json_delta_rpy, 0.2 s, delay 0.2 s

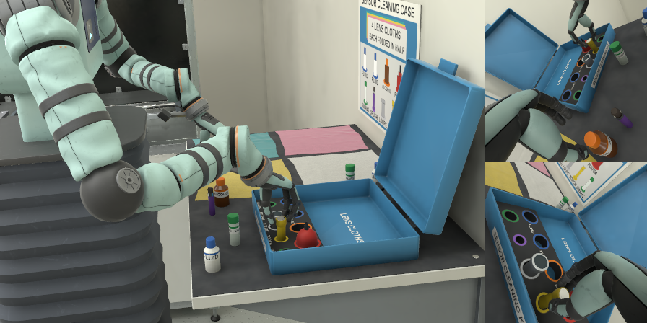R 397 -111 74, 2 -2 -100, 91 41 1, 18, tips 13 23 105, 18 52 105, 4 55 106. L 297 149 118, 0 0 -100, -86 52 0, 41, tips 13 -13 105, 18 -66 106, 3 -67 106. Base. Camera 224 -1177 591, 9 94 -34, 99 -12 -7

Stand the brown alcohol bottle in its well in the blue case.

{"right": {"grip": 0.45, "thumb": {"thumb_x": 0.0, "thumb_y": -3.1, "thumb_z": 0.0}, "index": {"index_x": 0.0, "index_y": 4.4, "index_z": 0.0}, "middle": {"middle_x": 0.0, "middle_y": 2.9, "middle_z": 0.0}}}
